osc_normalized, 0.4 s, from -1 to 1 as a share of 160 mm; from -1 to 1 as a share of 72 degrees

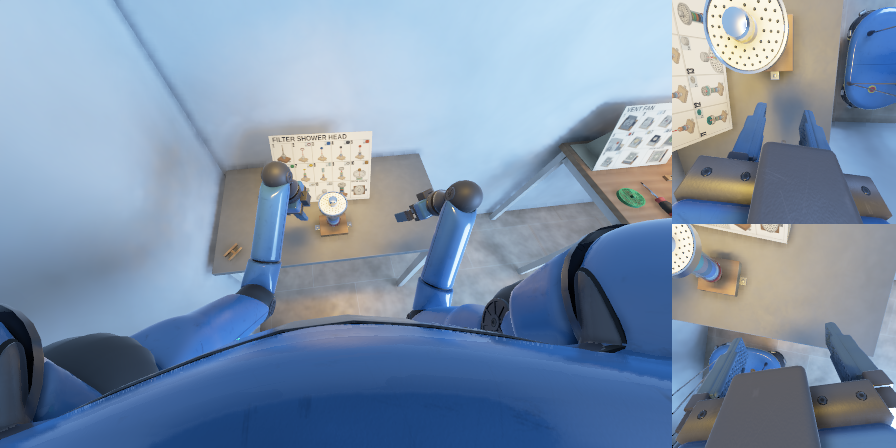R 458 -299 275, 41 15 -90, 34 -94 0, 94. L 528 48 232, 12 -21 -97, -97 21 -16, 42. Base. Camera 95 -8 905, 48 -6 -88, -12 -99 0

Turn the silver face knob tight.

[0.000, 0.000, 0.000, 0.000, 0.000, 0.000, -1.00, -0.149, 0.307, -0.015, -0.096, 0.001, 0.377, 0.11, 0.000, 0.000, 0.000]
